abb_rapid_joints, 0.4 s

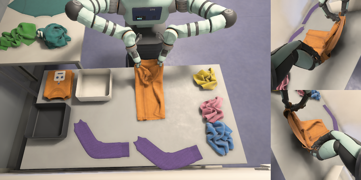R joints 128 61 -110 131 88 -58 99, 436 -73 915, -15 -1 -99, 91 38 -15, 1, tips 14 36 103, 17 49 104, 3 50 105. L joints 107 63 -85 132 92 -78 100, 432 75 914, -16 1 -99, -92 37 15, 0, tips 13 -37 102, 18 -49 104, 3 -51 104. Torso joints 165. Base. Camera 1036 -71 1797, -42 -2 -91, 2 100 -3
T_ROB_R: MoveAbsJ [128.5,60.8,-109.6,130.7,87.6,-58.1,98.8], vmax, fine, tool0;
T_ROB_R: g_MoveTo 1.1;
T_ROB_R: Set_thumb [13.7,35.7,102.5];
T_ROB_R: Set_index [17.5,49.0,104.4];
T_ROB_R: Set_middle [3.1,49.8,104.5];
T_ROB_L: MoveAbsJ [107.2,63.4,-85.1,131.8,92.2,-78.1,100.0], vmax, fine, tool0;
T_ROB_L: g_MoveTo 0.2;
T_ROB_L: Set_thumb [13.5,-36.9,102.0];
T_ROB_L: Set_index [17.5,-48.6,104.3];
T_ROB_L: Set_middle [3.3,-50.6,103.7];
Set_torso [165.4];
Set_base [0.0,0.0,0.0];

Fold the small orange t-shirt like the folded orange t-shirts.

T_ROB_R: MoveAbsJ [129.8,62.0,-108.6,126.8,97.0,-56.6,89.7], vmax, fine, tool0;
T_ROB_R: g_MoveTo 0.3;
T_ROB_R: Set_thumb [14.8,45.7,98.5];
T_ROB_R: Set_index [16.7,41.0,101.4];
T_ROB_R: Set_middle [3.4,45.0,102.5];
T_ROB_L: MoveAbsJ [108.8,64.1,-83.7,127.8,99.6,-77.2,94.5], vmax, fine, tool0;
T_ROB_L: Set_thumb [13.9,-44.7,98.9];
T_ROB_L: Set_index [17.1,-40.7,101.3];
T_ROB_L: Set_middle [3.5,-48.9,103.1];
Set_base [-0.1,0.0,0.0];
